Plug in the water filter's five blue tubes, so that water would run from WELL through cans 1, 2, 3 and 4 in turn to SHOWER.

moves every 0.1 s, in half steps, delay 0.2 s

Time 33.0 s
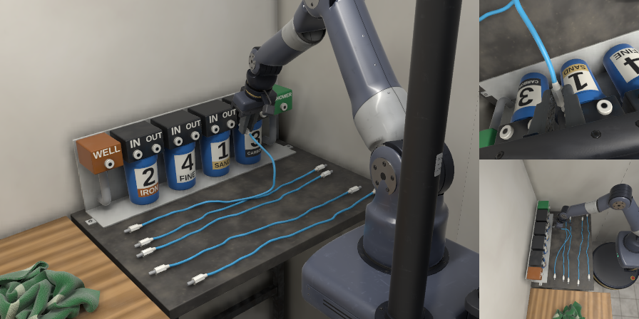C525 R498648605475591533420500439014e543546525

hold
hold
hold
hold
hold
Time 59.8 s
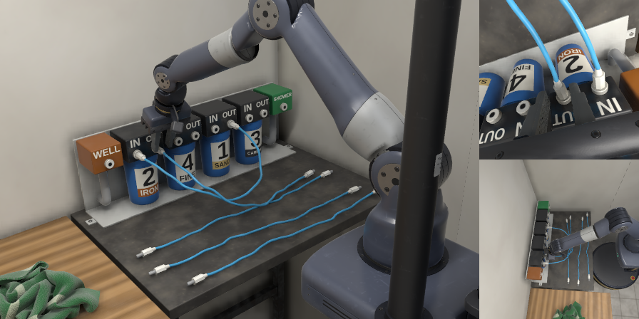C525 R447643575475591534419500442029e518551510

R598486533500530500500
R602498540500532500500
R604498542500532500500
R604500540500530500500
R602500540500530498500
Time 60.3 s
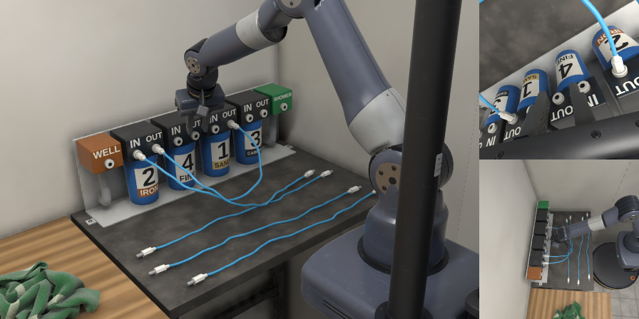C525 R471637582485591539406499465029e530541508

R602500540500530498500
R604500540500530500500
R601500538500530500500
R602498540500530500500
R604500540500532498500
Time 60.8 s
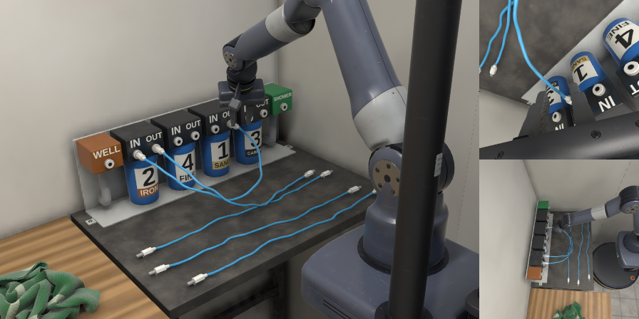C525 R499637593496591541400499492029e540538511

R604502540502532498500
R602508540502532500500
R597516537500532500500
R586536533500536500500
R569556527500538498500
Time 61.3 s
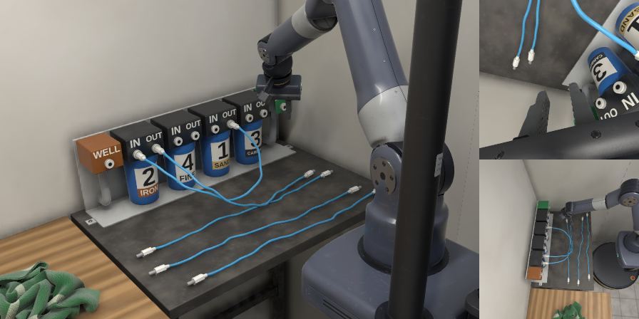C525 R526639604509591541402499522029e548538516

R550576518502536498500
R534592511502536500500
R517600503502534500500
R506600501500530500500
R502578498500522500500
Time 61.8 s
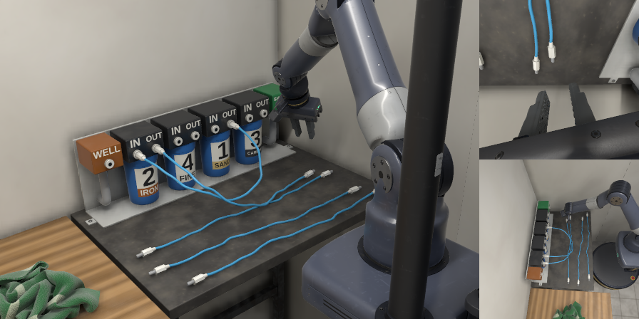C525 R541658610522591535416500554029e549548529

R499550496500514500500
R499522496
hold
hold
hold
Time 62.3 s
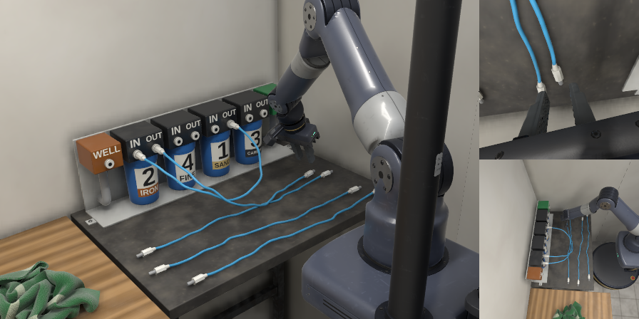C525 R541674610527591531424500565029e545560538

hold
R504516501502504500500
R505534503502506500500
R507546507500504500500
R507548507500504500500
R507540505
R505530503502500500493
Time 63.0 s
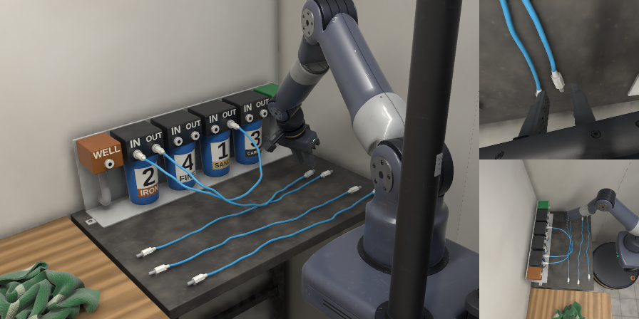C525 R542680611528591531426500568029e544564541

R504518501500500500500
R502510498
R500502498
hold
hold
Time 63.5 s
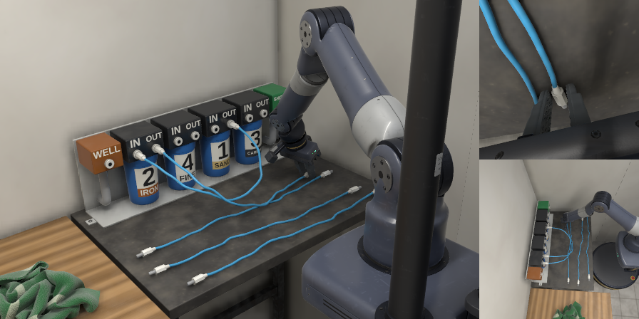C525 R543688613529591531427500569022e544570544

R500500498500500500478
hold
hold
hold
hold
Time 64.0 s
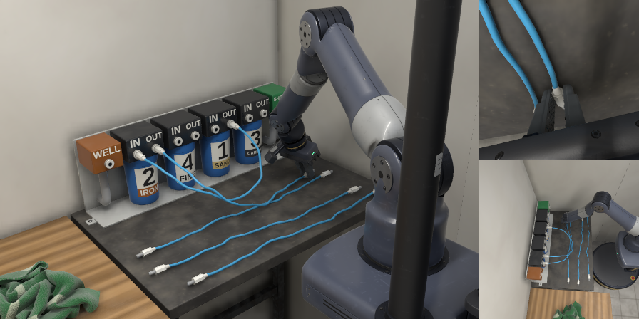C525 R543688613529591531427500569014e543570544

hold
R502482498500492500500
R502460500500484500500
R502434500500474500500
R502416500500466500500
R500406500500464500500
R500408500500464500500
R500410500500462500500
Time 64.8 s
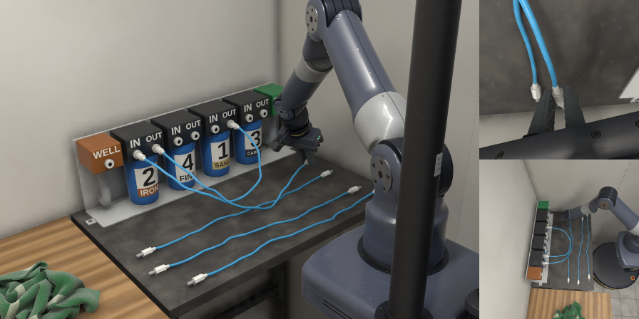C525 R543675613523590536416500554014e547559539

R498414500500464500500
R492416499500464500500
R484428499498464500500
R476438500498462500500
R465444499500462500500
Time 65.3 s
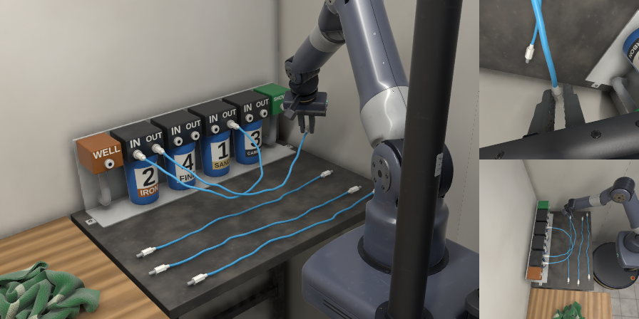C525 R542651613509590542402500522014e554544526

R455454499500462500500
R447466498500462500500
R437478498500462500500
R431488499500462502500
R432504503500462502500
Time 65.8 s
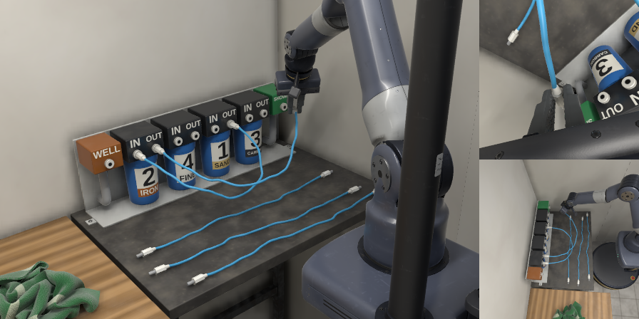C525 R531638612495591542401500487014e555540520

R438518506500464500500
R447536511498462500500
R460544515500464500500
R474544516500470502500
R484536513500478502500
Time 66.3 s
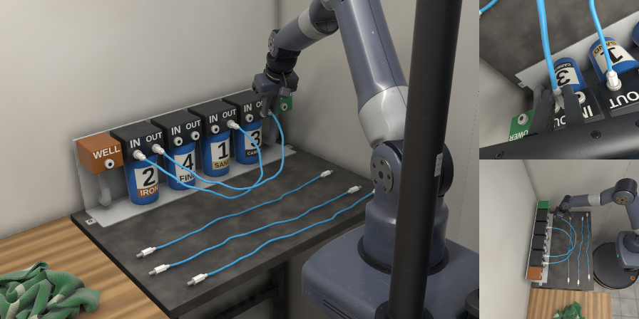C525 R514640614480591537412500453014e550544525

R495520507500488500500
hold
R502498498
hold
hold
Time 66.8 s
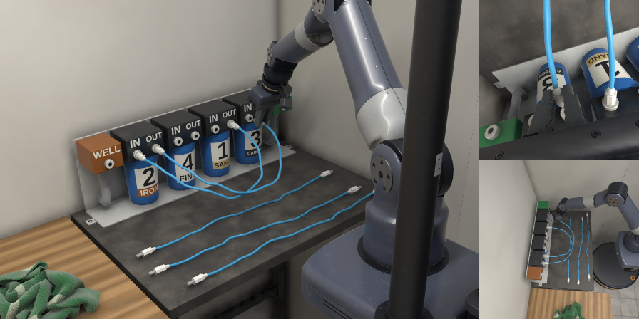C525 R509648617474591533421500439014e548550531

hold
hold
hold
R495498507
R490498514
R488498514
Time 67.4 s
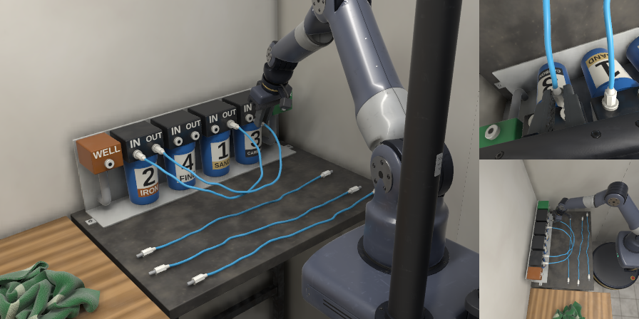C525 R509648617474591533421500439014e548550531

R490496512
R490498512502500502500
R492498511
hold
hold
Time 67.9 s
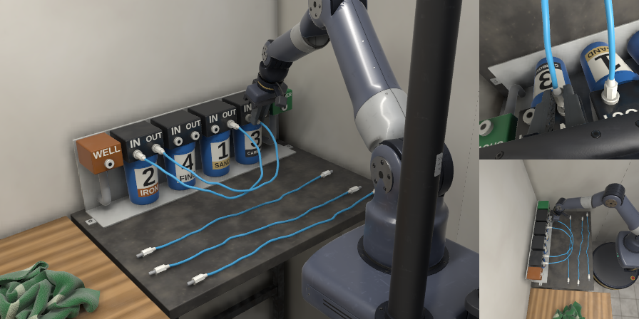C525 R506648621474591533421500439014e547553533

R497496505
hold
R495496507
R492496511505500503500
R487496518
R483496523505500503500
R482496525507500505500
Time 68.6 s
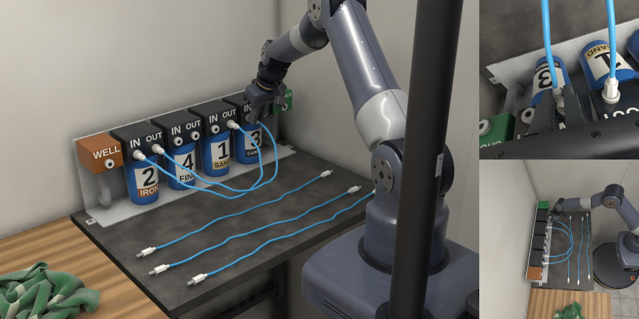C525 R506648622474590534421500439014e546554534

R480496528
R478496528
R478496530
R482496525
R490498516507502503500
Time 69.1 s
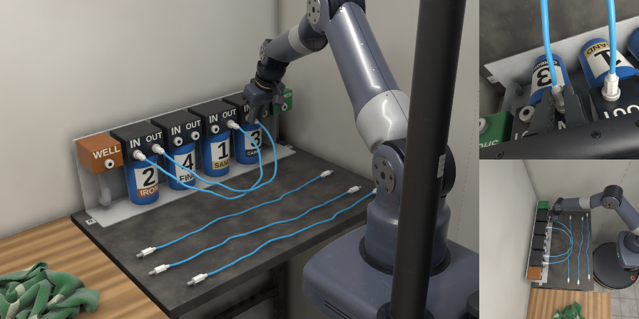C525 R505648623474591533421499439014e546556535

R497498505504502501500
R500498500502500500500
R502498498
R502498498
R502498498500500500500
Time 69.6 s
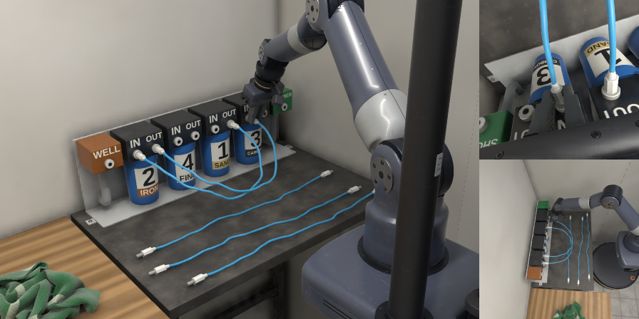C525 R505648623474591533421500439014e546555535

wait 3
R505498493
R508498489
R512498484
R515498481
R515498481
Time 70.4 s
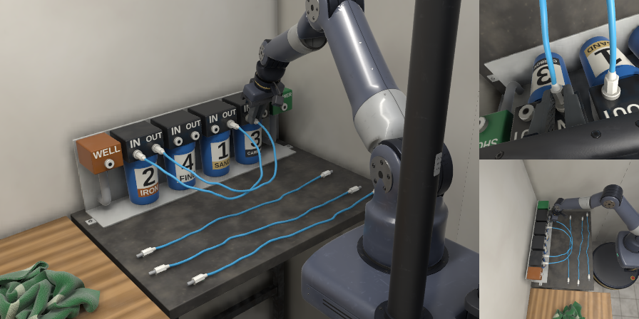C525 R505648623474590534421500439014e546554534

hold
hold
hold
hold
hold
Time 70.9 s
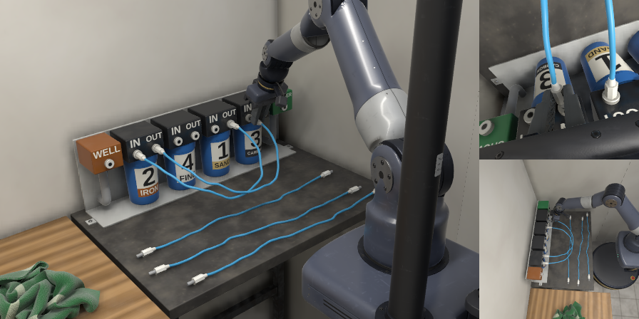C525 R507648621474591533421500439014e547553533

hold
R507498491
R512498484
R510496486
hold
hold
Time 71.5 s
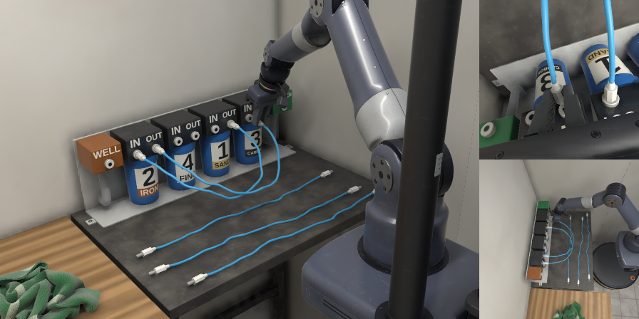C525 R508648619474591533421500439014e547552532

hold
R497498507498500498500
R492498511495500497500
R488500514
R490500512
R492496511502500502500
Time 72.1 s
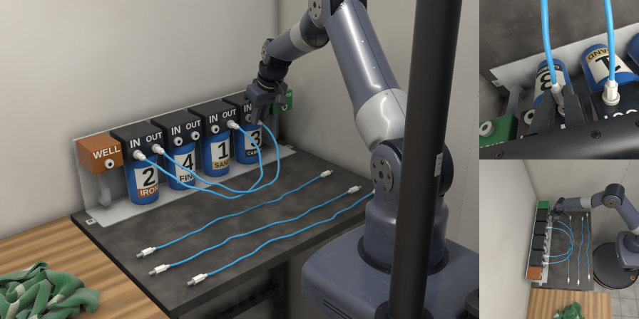C525 R507648620476592531421500439014e547553533

R492498511
hold
hold
hold
hold
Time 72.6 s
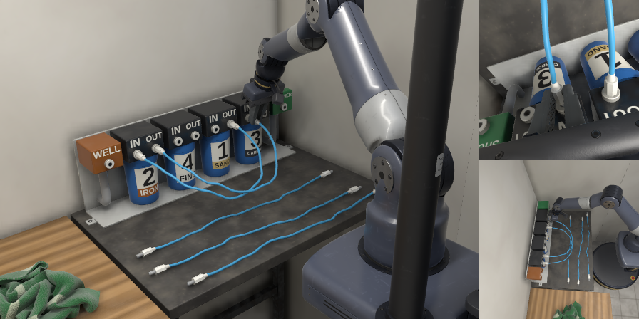C525 R505648622476592531421500439014e546555535

R492498513505500503500
R487498518
R483498523505500503500
R480498528
R478498530509500505500
R478498530
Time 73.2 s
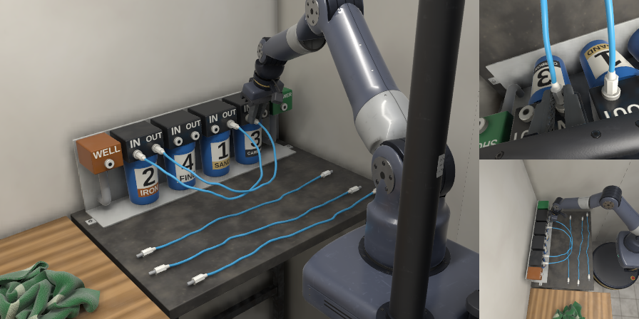C525 R505648623476592530421499439014e545557536

R478500528
R482500525
R489500518507500505500
R495500509505500503500
R497500505502500502500
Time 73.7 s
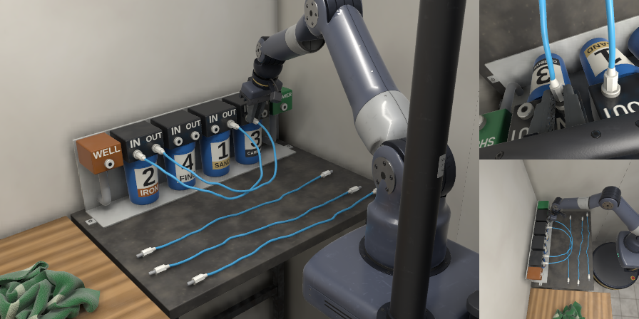C525 R504648624476592530421500438014e545558536

R500500502
hold
hold
R500500500
R500500500500500500510
R500500500500502500508
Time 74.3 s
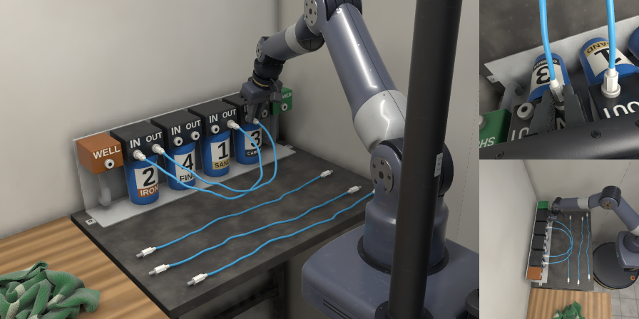C525 R504648624476592531421500438014e545557536

hold
hold
R503498495
R512498486504500501500
R520498474505500505500
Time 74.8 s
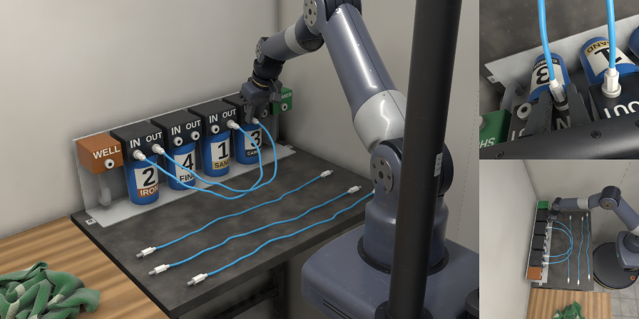C525 R504648624476592531421500439022e545557536

R524496470
R522498472
R514498484
hold
R502500498
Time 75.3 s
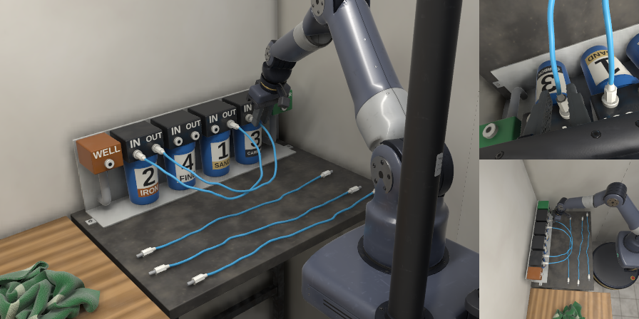C525 R509648618474591533421499439022e548551532

hold
hold
R500502500
R498504500502500500478
hold
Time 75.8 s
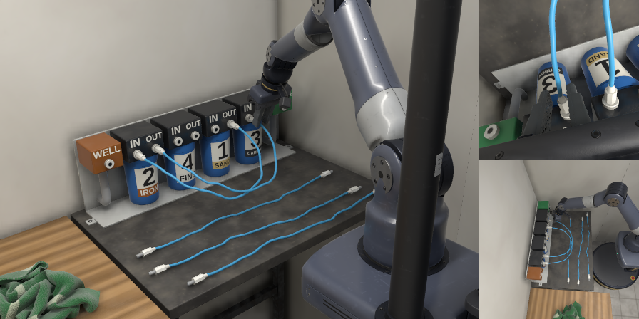C525 R509648618474591533421499439022e548551531

hold
R502498498
hold
hold
hold
hold
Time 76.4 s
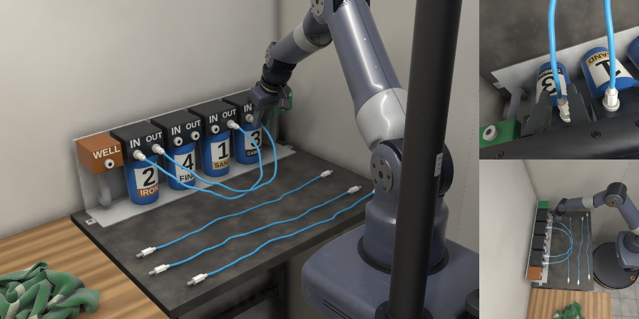C525 R509649618474591534421500439020e548551532

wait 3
R500498500
R496496503
R493496509502498502500
R490496514
R487496518505500505500
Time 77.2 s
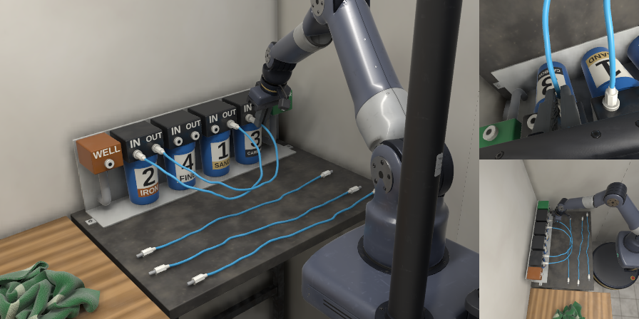C525 R509649618474591533421500439007e548551532

R483498521507500505500
R481498523
hold
R483498523509500505500
hold
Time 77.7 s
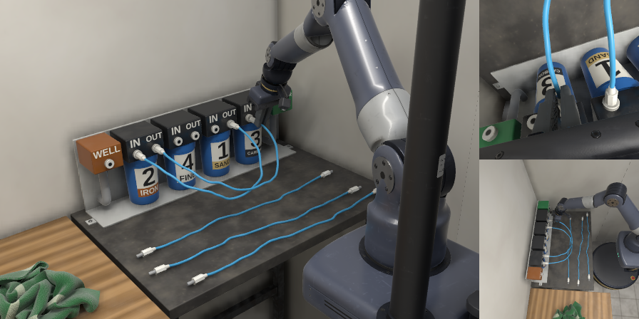C525 R509649618474591532421499439007e548552532

hold
R490498514504500501500
R495496505500500498500
R498496500497500496500
R500494498495500497500
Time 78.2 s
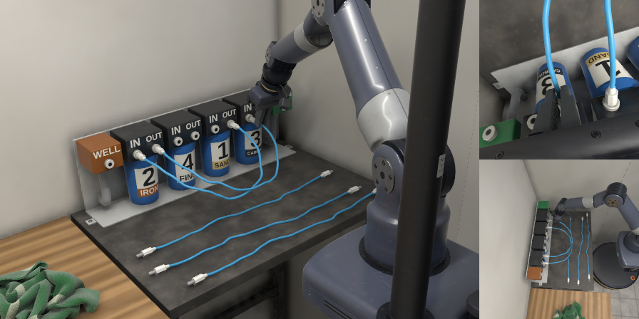C525 R509649618474591532421500439007e548552532

R496496503
R493496507502500502500
R488496514505500503500
R485496519
R481496523507500505500
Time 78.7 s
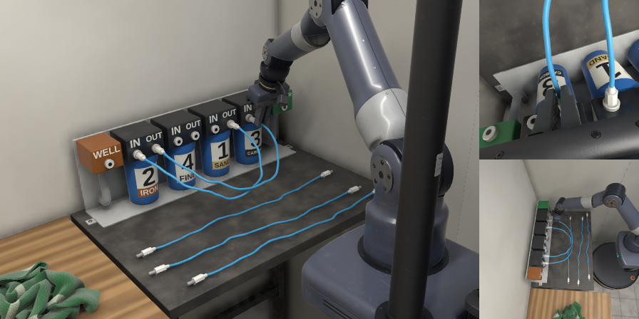C525 R509648618477593530421500439007e547552533

R480496526
hold
hold
hold
hold
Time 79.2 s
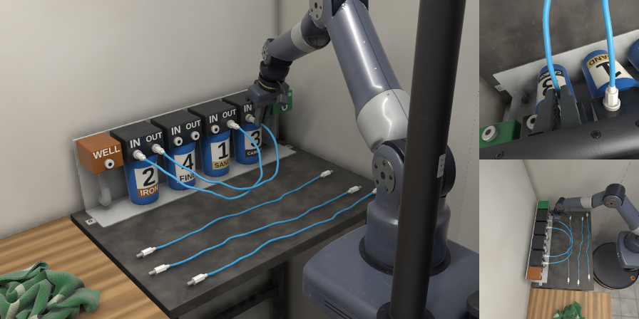C525 R508648618477593529421500439007e547554533

R481496521
R479496524
R478496526509500507500
R476496528
hold
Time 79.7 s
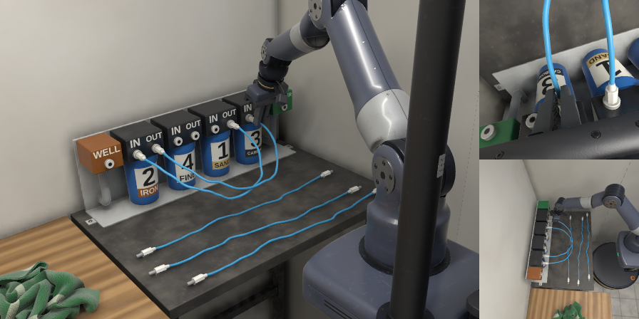C525 R508648619477593529421500439007e546554534

hold
R476496528
R478496526
R484496517507498505500
R493498507505498503500
R496498503502500502500
R498498498
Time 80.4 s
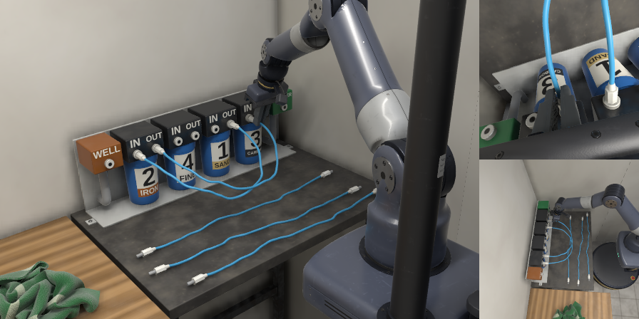C525 R508648619477593529421500439007e546554534

R498498498
hold
hold
R501498496500498500500
R503498493
hold
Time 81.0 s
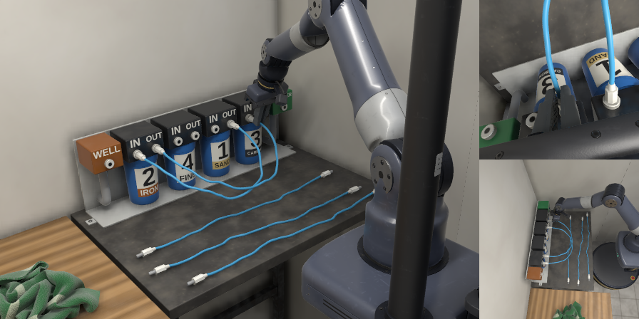C525 R508648619477593530420500439007e547553533

hold
R503498493498500500522
hold
hold
hold
hold
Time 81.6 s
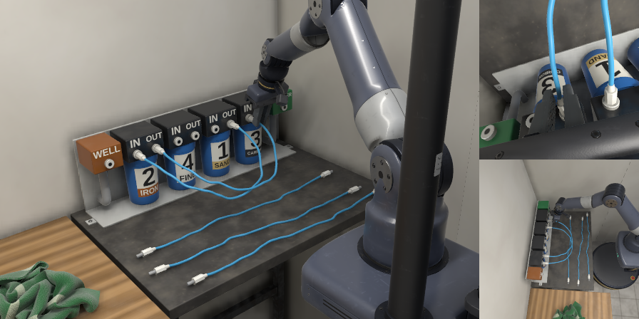C525 R508648618477593529421500439018e547552533

hold
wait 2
R505482493502498500500
R507462483502494500500
R498446460500486500500
R480446436500476502500
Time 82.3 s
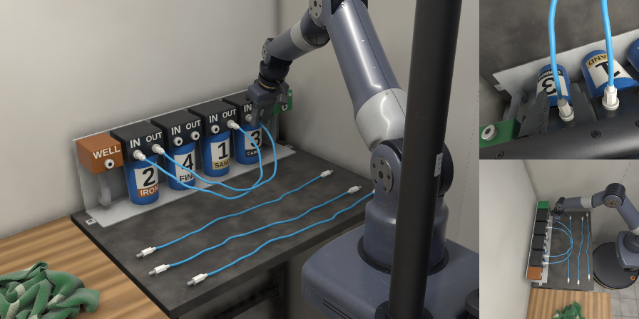C525 R509647618477593529421500439029e547552532

R457462420500470502500
R441484412500468500500
R435498409500468500500
R435500411500468502500
R435500411500468502500
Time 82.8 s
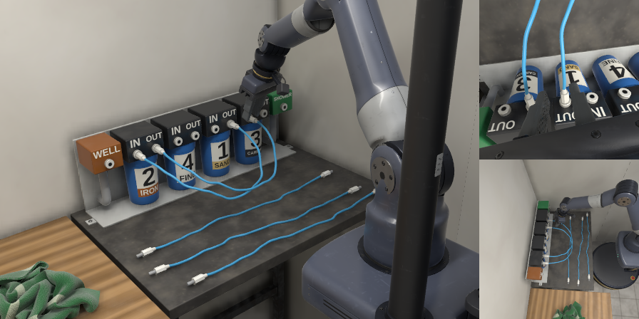C525 R500637601471592524436500423029e547541520

R435498411500468502500
R435498409498468502500
R435498409498468500500
R435500411500468500500
R435500411500466502500
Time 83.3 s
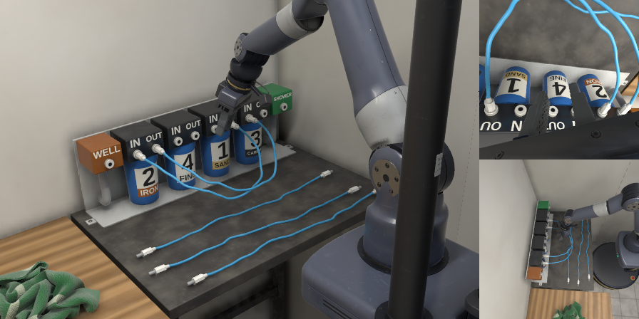C525 R482637577464592515462500407029e543537510

R435498409500466502500
R437498411498468502500
R435500411498468502500
R435502413498468502500
R437506413500466502500
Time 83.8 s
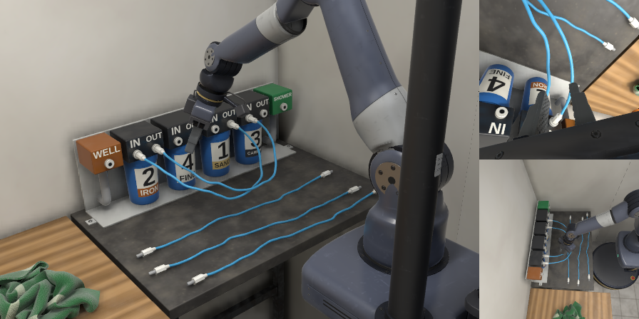C525 R464637552460592503492500400029e536535502

R442516418500464502500
R447536425498462502500
R458554442498464502500
R471574456498462502500
R481590471498462502500
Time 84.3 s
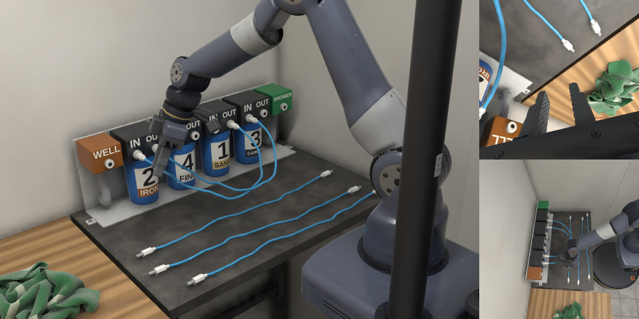C525 R447642530460591490525500403029e527539498

R492600485498466502500
R501600494500470500500
R504578499500476500500
R504550501500484502500
R504524501500492502500
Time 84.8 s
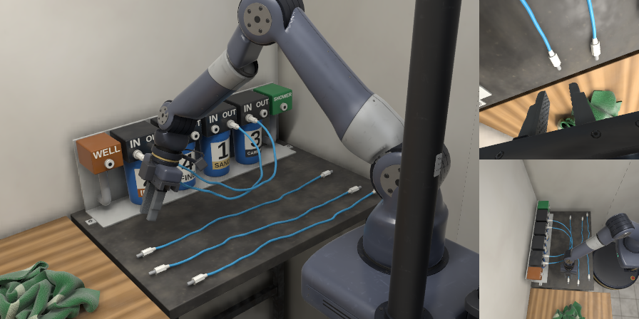C525 R442666523465591477555500416029e512553505

hold
hold
R502496500
hold
hold
hold
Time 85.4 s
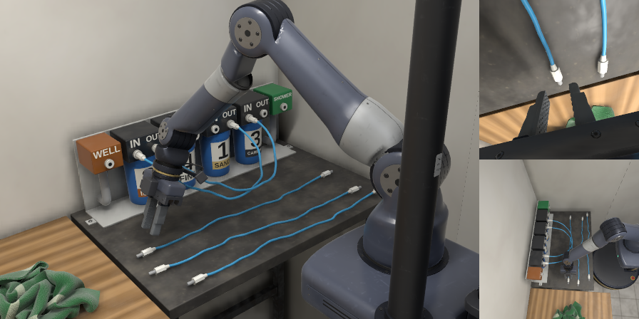C525 R442674523467591474561500421029e509558508

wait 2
R498514498
R495534497
R495546495
R495546493
R495540493
R497530496500500500493
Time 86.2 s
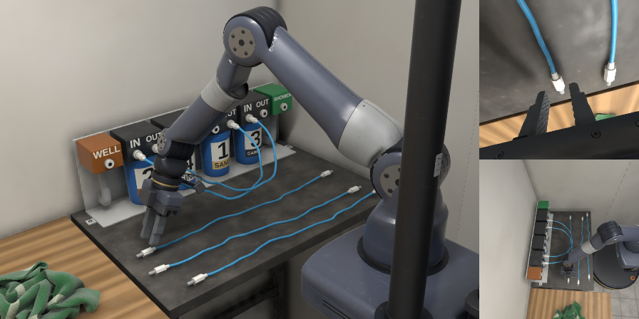C525 R441681522467591474561500421029e506563509

R500518498
R502510500
hold
R502500500
R502500500500502500478
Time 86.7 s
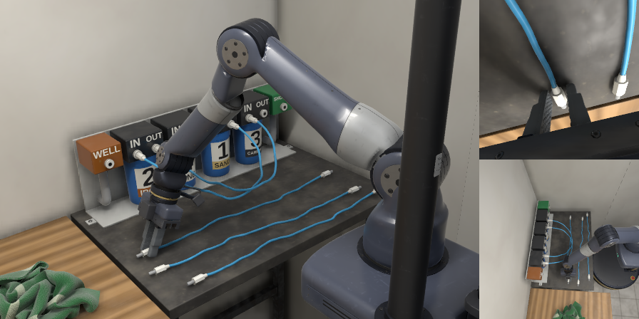C525 R440688522467591474561500421022e503568510

hold
hold
hold
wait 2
R504480497500506500500
R504458499500514500500
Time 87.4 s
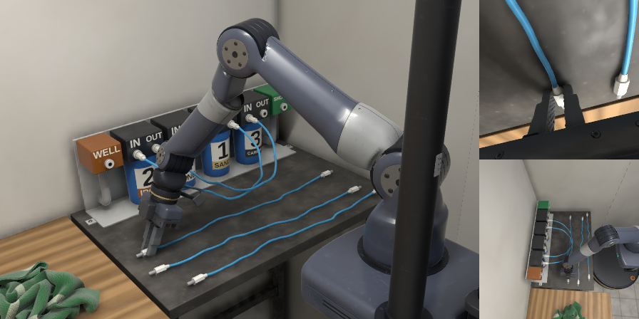C525 R439688522466591475560500420014e503568510

R500424502500524500500
R500400500500532500500
R502386500500536500500
R502388502500536500500
R503394506500538500500
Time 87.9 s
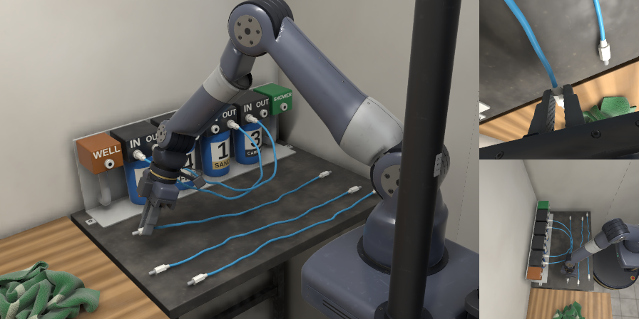C525 R440670522462591482543500410014e509557505

R506400513500538500500
R514416524500538500500
R518430536500538500500
R524444549500538500500
R530458560500538500500
